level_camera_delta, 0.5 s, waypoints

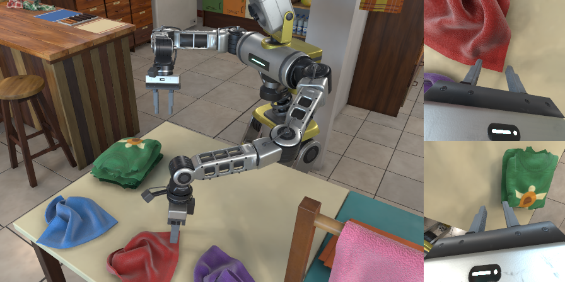R -161 609 1081, -2 94 -34, -100 0 5, 36. L -102 790 709, -14 99 -8, -5 7 100, 52. Base. Camera 1659, 0 56 83, 100 -1 0

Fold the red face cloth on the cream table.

R500500500 L499514500500500500500 B500500500
